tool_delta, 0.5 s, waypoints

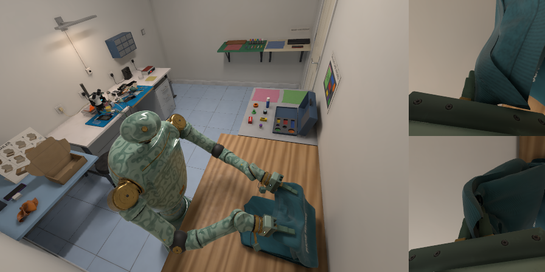R 237 852 302, 96 21 -21, -19 98 9, 9. L 307 848 474, 82 21 -53, -19 98 8, 9. Base. Camera 1884, -9 67 74, 99 14 0

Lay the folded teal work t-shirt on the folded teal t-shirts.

R486642416476499503498 L514642415476499496491 B500500500
